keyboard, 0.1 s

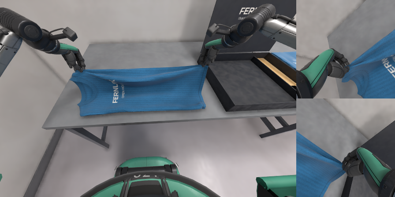R 279 299 424, 0 100 -8, -6 8 99, 0, tips 16 45 122, 21 58 125, 4 57 124, -12 53 122, -28 55 109. L -316 302 383, 0 100 -9, 7 -9 -99, 0, tips 16 -43 122, 22 -58 125, 4 -58 125, -13 -52 122, -28 -55 109. Base. Camera 460, 1 81 58, 100 -1 0

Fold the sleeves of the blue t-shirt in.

R> f8 w7 L> a1 f8 w8
